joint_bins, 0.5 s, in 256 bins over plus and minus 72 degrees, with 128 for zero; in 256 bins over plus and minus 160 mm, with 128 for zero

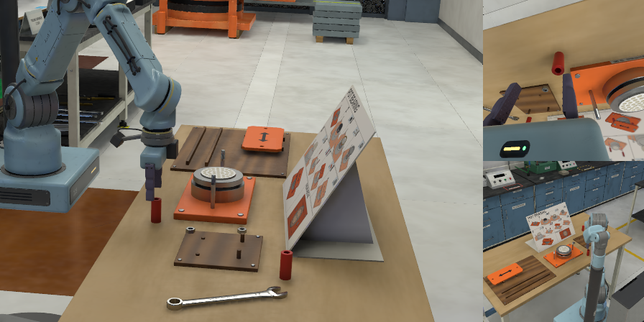R joints 43 34 2 98 -16 56 -56, 454 -351 78, 1 0 -100, 0 100 0, 72. Torso joints 459. Base. Camera 743 -1928 641, -7 95 -30, 100 8 4

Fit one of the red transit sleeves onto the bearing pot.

127 130 128 130 129 124 130 120 128 128 128 128
